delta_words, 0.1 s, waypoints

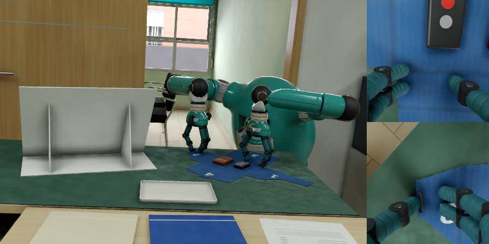R 72 428 1497, 0 100 -1, 79 -1 -61, 21, tips 0 -18 144, 12 20 147, -12 21 147. L 286 428 1392, 0 100 -1, -79 1 61, 45, tips 0 32 145, 12 -30 147, -12 -30 147. Base. Camera 447, 1 21 98, 100 -6 0

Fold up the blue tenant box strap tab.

R right 3 down 1 away 12 tipnear 1 tipright 1 open 2t500497500i500501500m500500500 L down 10 away 1 tipaway 0 open 3t500502500i500499501m500500501 B500500500
